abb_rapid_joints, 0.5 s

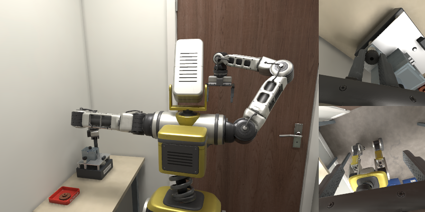R joints 149 32 -106 101 -39 98 -115, 322 -114 465, 0 0 -100, 0 -100 0, 110. L joints 67 98 -80 80 -85 78 -74, 294 625 139, 0 0 -100, -83 -56 0, 24. Torso joints 442. Base. Camera -868 -159 707, 93 29 -23, 29 -96 -2
T_ROB_R: MoveAbsJ [148.5,32.2,-106.4,100.9,-39.5,98.4,-114.8], vmax, fine, tool0;
T_ROB_R: g_MoveTo 110.0;
T_ROB_L: MoveAbsJ [66.8,97.7,-80.3,80.0,-84.5,77.6,-73.9], vmax, fine, tool0;
T_ROB_L: g_MoveTo 24.4;
Set_torso [442.4];
Set_base [0.0,0.0,0.0];

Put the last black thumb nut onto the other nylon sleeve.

T_ROB_R: MoveAbsJ [148.5,32.1,-106.6,100.9,-39.5,98.2,-114.9], vmax, fine, tool0;
T_ROB_L: MoveAbsJ [71.2,97.3,-84.4,79.5,-85.2,77.7,-137.9], vmax, fine, tool0;
T_ROB_L: g_MoveTo 0.2;
Set_torso [443.3];
